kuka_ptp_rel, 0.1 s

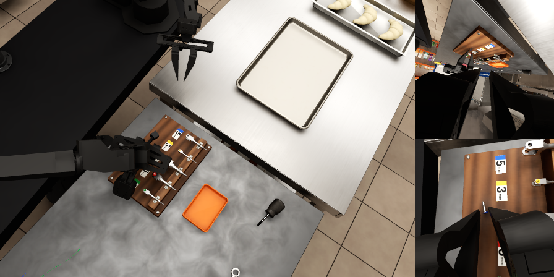R joints 45 29 78 30 56 114, 391 -23 35, -6 53 -85, 99 13 0, 14. L joints 32 -11 126 67 29 -83, 365 169 127, 36 -76 -55, 90 43 0, 15. Camera 610 -326 909, -11 43 -90, 86 49 13

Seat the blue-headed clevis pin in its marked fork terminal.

R: PTP_REL {A1 0.00, A2 0.21, A3 0.23, A4 0.09, A5 -0.26, A6 -0.24}
